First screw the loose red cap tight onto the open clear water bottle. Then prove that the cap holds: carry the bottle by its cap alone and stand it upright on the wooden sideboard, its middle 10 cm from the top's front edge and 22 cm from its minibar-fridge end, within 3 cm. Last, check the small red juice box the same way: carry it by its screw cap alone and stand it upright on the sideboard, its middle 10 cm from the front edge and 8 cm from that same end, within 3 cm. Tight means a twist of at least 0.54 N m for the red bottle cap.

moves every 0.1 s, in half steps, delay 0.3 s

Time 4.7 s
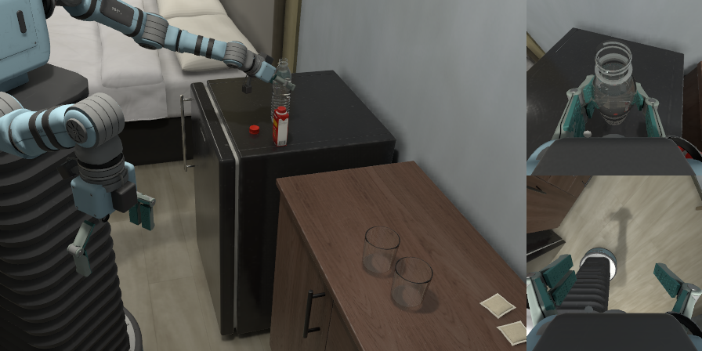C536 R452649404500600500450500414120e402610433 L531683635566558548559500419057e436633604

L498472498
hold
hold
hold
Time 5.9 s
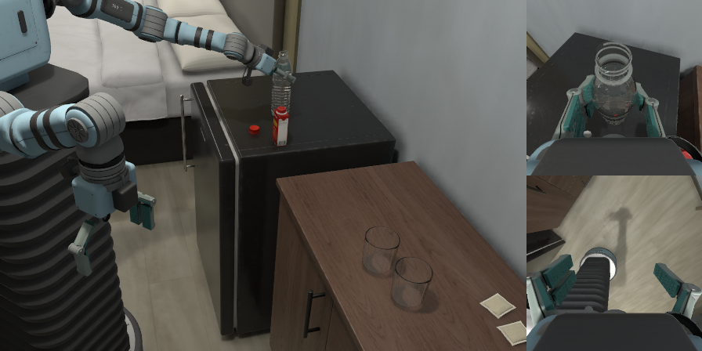C536 R452649404500600500450500414120e403610433 L531676636566558548559500419057e435629608

R503510503502494498500 L486488493500486500500
R505516505503490495500 L481482490500476498500
R508520508505488493500 L476476485500472498500
R511526512504486491500 L462462476500478498500
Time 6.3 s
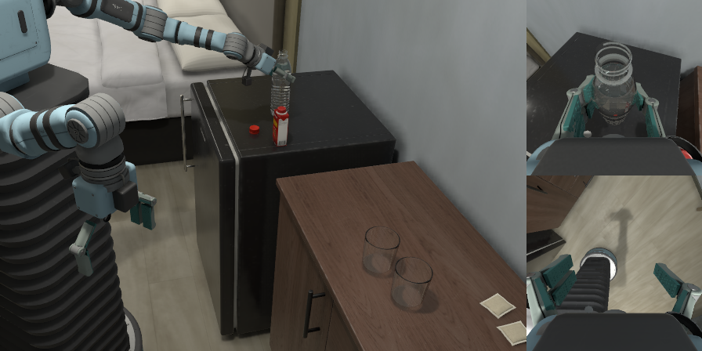C536 R453649405501600500451501413120e402610433 L531676635564558550561501421057e435629608

R513528513504484491497 L447448467502486498500
R512528518506484488500 L435442459500492500500
R513530520505482487500 L434442453
R515530519505482487500 L437446438500502502500
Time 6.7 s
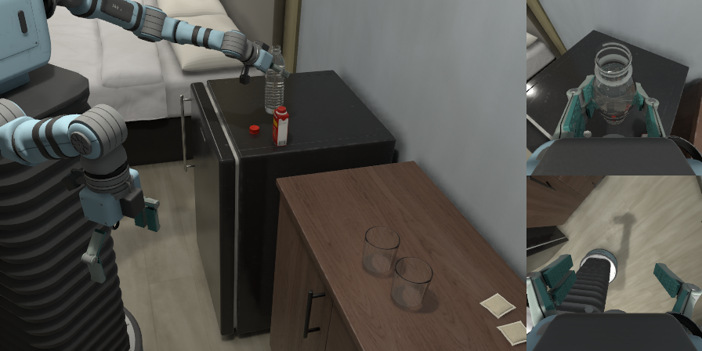C536 R455654407505600503460505409120e402614433 L524670631556557560574500432057e434629609

R515530519505482487497 L446456424500508502500
R515532519505484487500 L465472418500518502500
R515532519505484487500 L483486414500528502500
R513530522507482486500 L496496417500534500500
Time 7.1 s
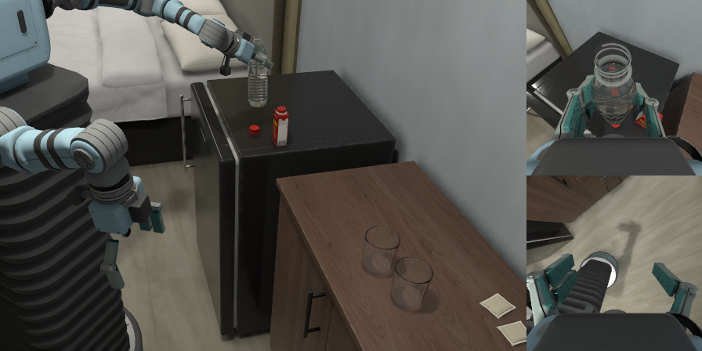C536 R458660411512599508471511405117e401618435 L512659620556557560574499433057e431615619

R514528524507482484500 L501502422500536498500
R512526524505484485500 L502506428500538498500
R510526524505484485496 L503506430498538500500
R510526526505484485500 L503506430498538500500
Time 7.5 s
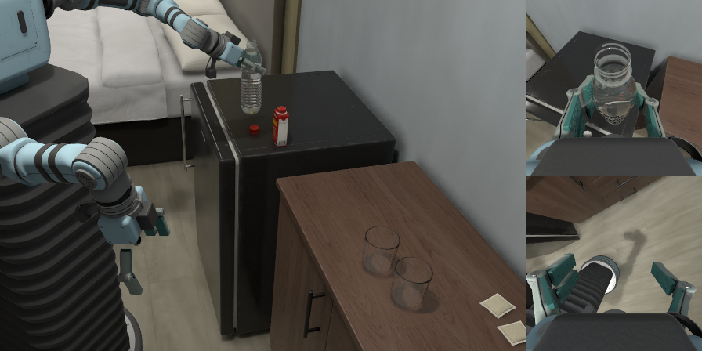C536 R462668416521597515487518402114e399624436 L507656600567557547557500418057e431615620

R512526526505486485497 L502506426500538500500
R510524526505486485500 L502504426500538500500
R508522527504486483500 L502504428500538500500
R508522527504486483500 L501506430500538500500
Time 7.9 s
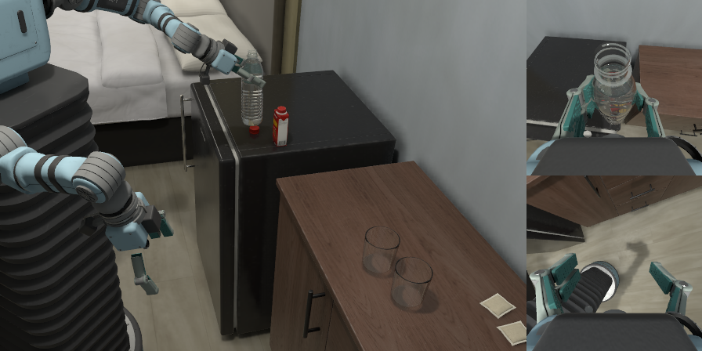C536 R465673422529593521501522402109e396629438 L508658586577557527533500406057e428620619

R509522529506486482497 L498504429498538500500
R507522529506486480500 L496504427498540500500
R506520527504488481500 L496504429500538498500
R506518527504490481500 L494506430500538498500
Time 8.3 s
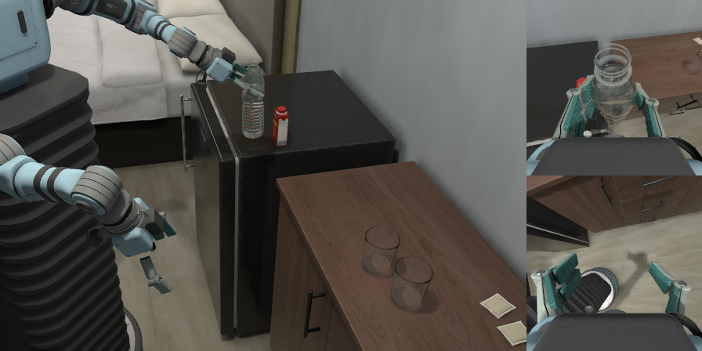C536 R467678427536589527513524404108e394635441 L509659573581557509510501401057e426627616

R505516530504490481497 L494506426498538500500
R503518530504490481500 L491506414498538500500
R502518528504490481500 L487508405498536500500
R502516526503490479500 L483510397498534498500
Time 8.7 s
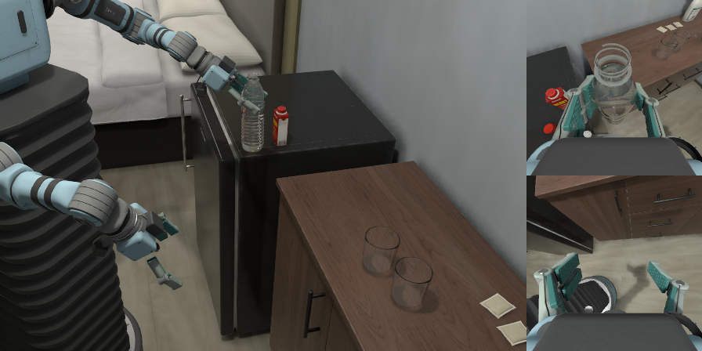C536 R469683435546582534526524406104e390640443 L508662556580557483479501402057e424633613

R502514526503492479497 L480510392498532498500
R500512527503492479500 L476510393498530500500
R498510527503494479500 L472510394498530500500
R498510527501496477500 L469512396498530500500
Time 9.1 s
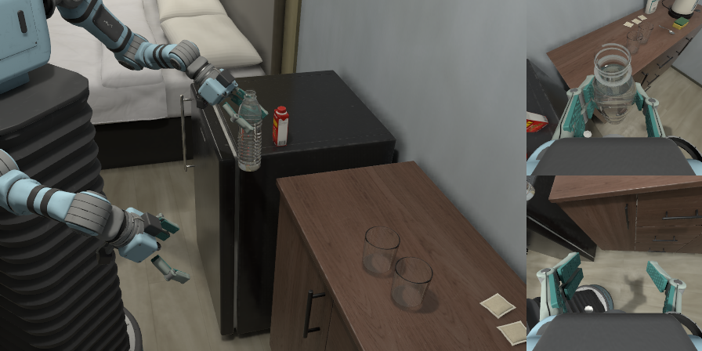C536 R470686440554575539535522409102e386646447 L507664538574558466458501409057e423646599

R498510527501496477496 L467512397498530500500
R496508526501496477500 L463512400498530500500
R493506524501498479500 L461512400498530500500
R493506522501500477500 L458512397498530500500
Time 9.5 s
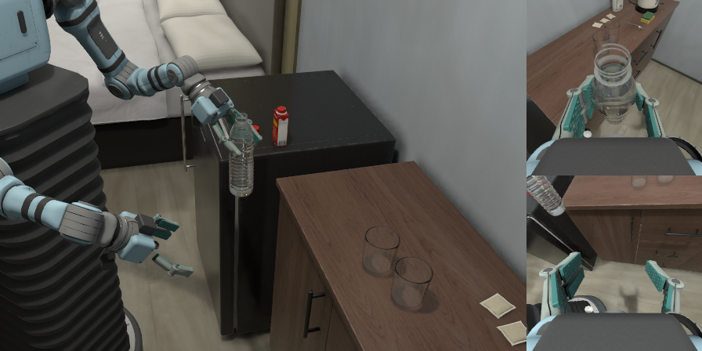C536 R470689447565563542543516411097e380651450 L501668513564558449437501422057e420658578

R492506520501502477496 L459512399498530500500
R490504519501502477500 L459512399498530500500
R489504515500502480500 L459512401498530502500
R490502510498504484500 L462510406498528502500
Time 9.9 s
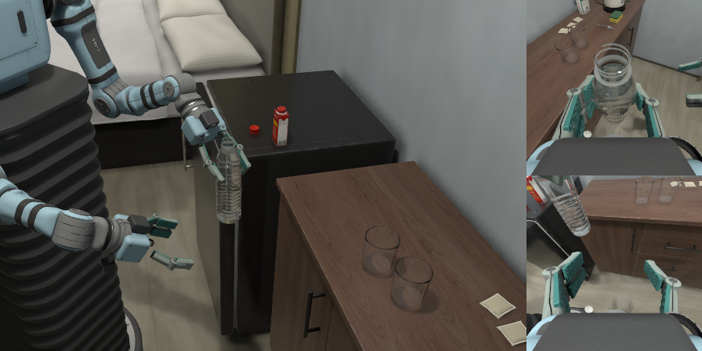C536 R469691452573552543546508412093e375655455 L493672491552558437422501437057e416662559

R492502508499504488500 L465510418498524500500
R492502508500502490500 L472506439500518500500
R493500506501502494500 L481502459500512500500
L487498478498508500500
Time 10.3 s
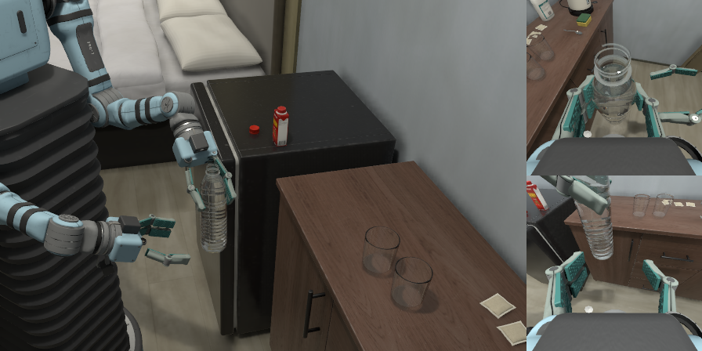C536 R467692455581542541544502410091e369659459 L486676470538558427411500454057e414660543

R498500502500500498500
hold
hold
hold
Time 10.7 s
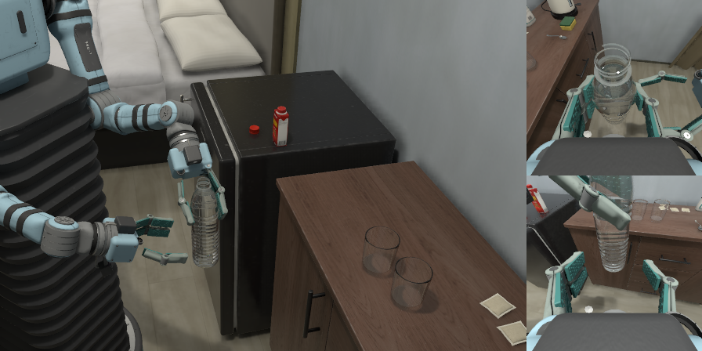C536 R466692455583539540543500410091e366660461 L482677462532557425408500461057e414658536

hold
hold
R498498500
hold
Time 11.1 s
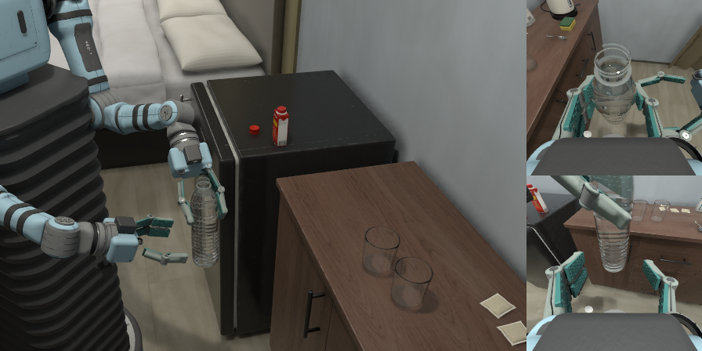C536 R466692456583539540543500410091e366660461 L483677462532557424408500461057e414658536

hold
R510508510500500500496 L500496500502500500500
R527516519500500500492
R540518522 L498498500502500500500
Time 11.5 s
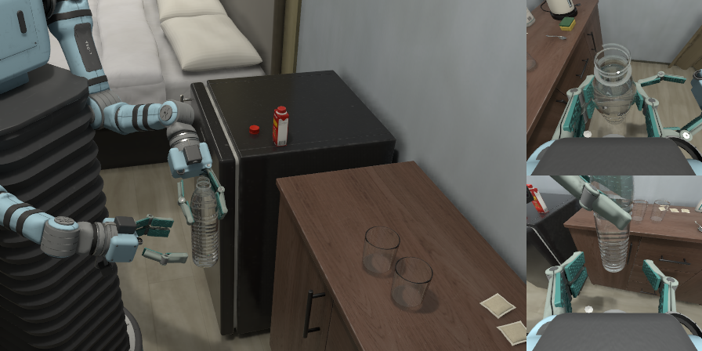C536 R466692456583539540543500410091e366660461 L483677462532557424408500461057e414658536

R544520523500500502495
R545516525 L498498502502500500500
R542510523
R535506521
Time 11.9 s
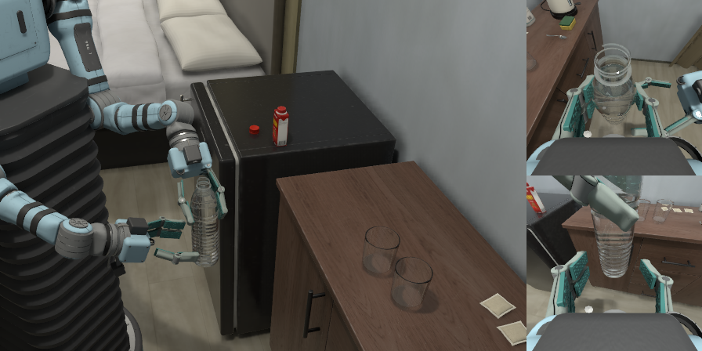C536 R473696459583538540544500410081e371658461 L483677462532558425408501461057e414658535

R528502514
R516500509
R505500503498500500497
hold
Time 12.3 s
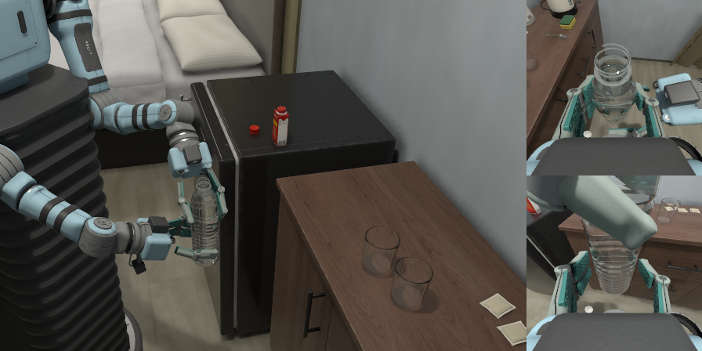C536 R481698464583539541544501410078e381652460 L483677462532559426408501461057e414658535

R498500500500500500476
hold
hold
hold
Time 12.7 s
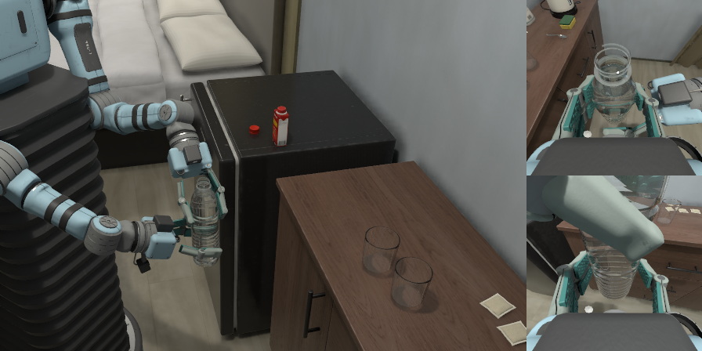C536 R483698465583539540544500410073e384651460 L483677462532559426408501461057e414658535

hold
hold
L498498500500500500516
hold
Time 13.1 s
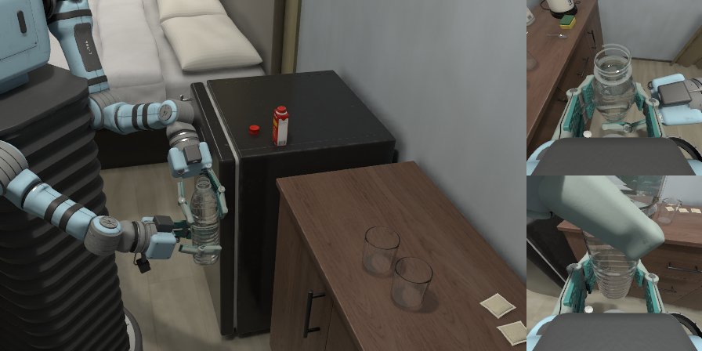C536 R483698465583539540544500410057e384651460 L483677462532559426408501461058e414658535

R500496500 L498500500
hold
L496494509500498502500
L488484527501494504500
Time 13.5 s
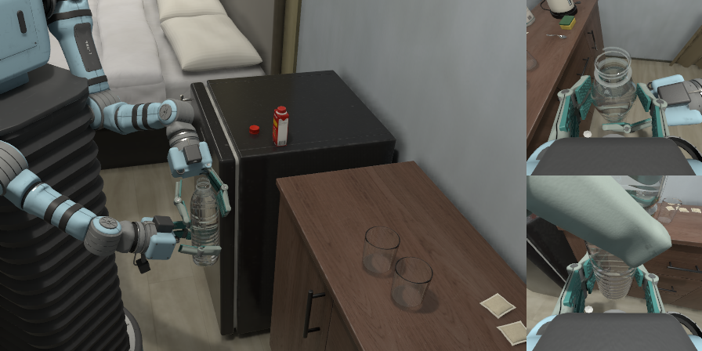C536 R483698465583539540544500410057e384651460 L483677462532559426408501461074e414658535

L480472548502488508500
L474460567502484510500
L480458584503478514497
L492466594504474518500
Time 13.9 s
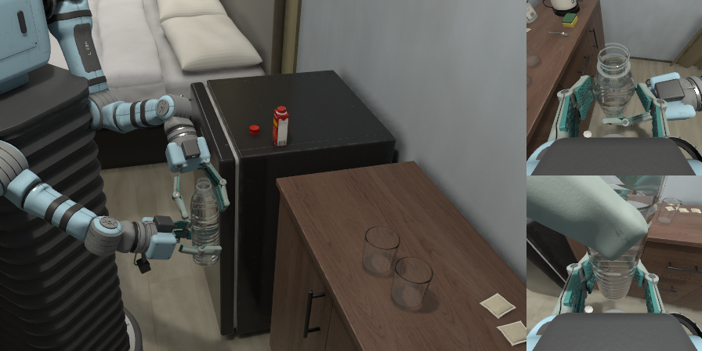C536 R483698465583539540544500410057e384651460 L482676465533560427409500459074e413658536

L505478597506472519500
L518488600507470521500
L524492599505468521497
L526494599505468521500
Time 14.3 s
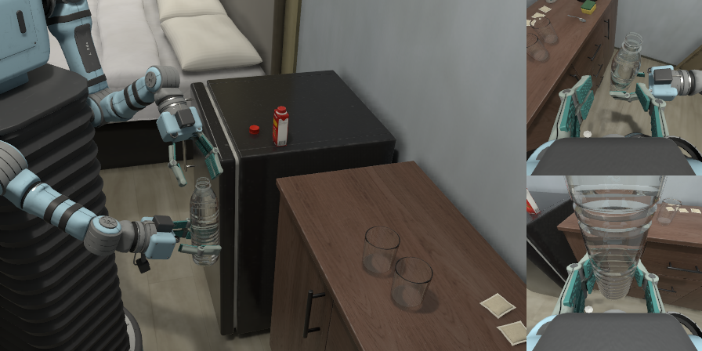C536 R483698465583539540544500410057e384651460 L478667482538564434417493445071e411661545

L524494597507468521497
L524492599507466521500
L525492601507466521500
L525492601507468521500
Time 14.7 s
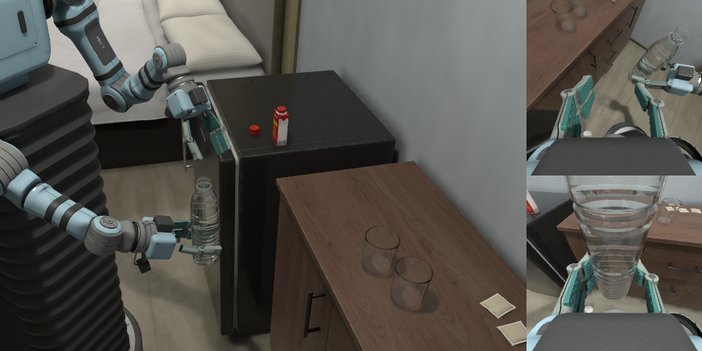C536 R483698465583539540544500410057e384651460 L482665503542572445434483427068e421660564

L525492601506468519496
L525492601504466520500
L523490601504466520500
L523490601507468521500
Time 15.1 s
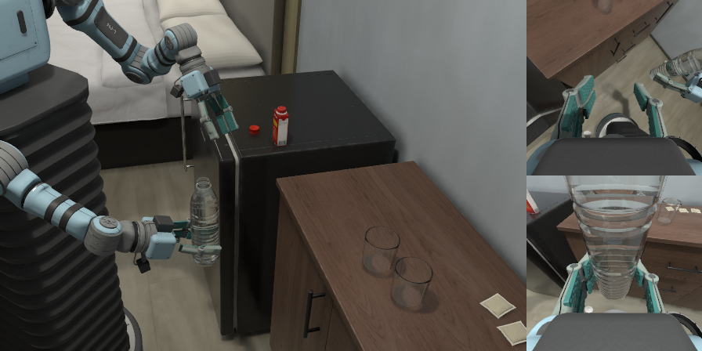C536 R483698465583539540544500410057e384651460 L488663527542582460459478412062e431650586

L522490596506470519497
L522490598506468519500
L522490596507468521500
L521492592509470523500
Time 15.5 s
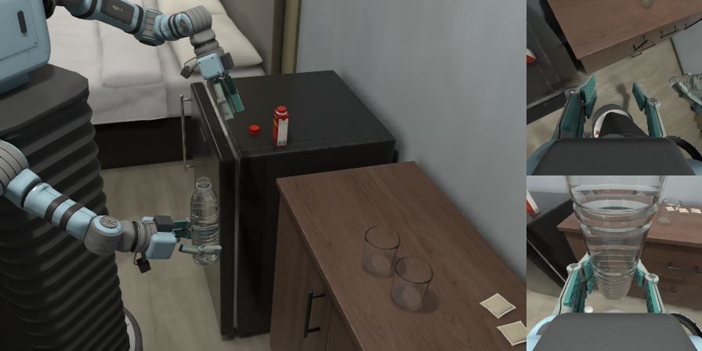C536 R483698465583539540544500410057e384651460 L494661548537589473485476404059e436631606

L518492590509470523497
L518492590511470522500
L519492594509468521500
L522492600508466519500
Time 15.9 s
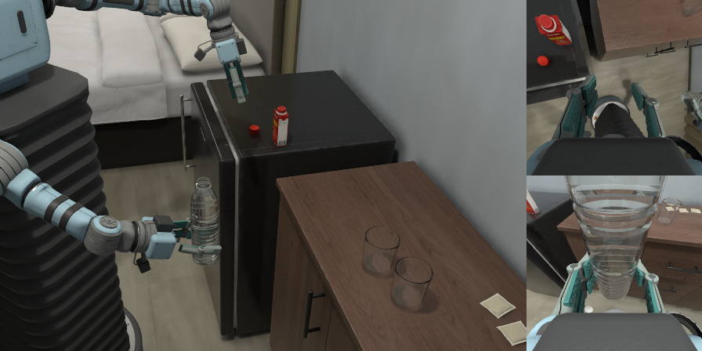C536 R483698465583539540544500410057e384651460 L499659568527595484512481403056e437614615

L523494601507466515500
L523496603507466513500
L522504600507468513497
L521514592507470515500
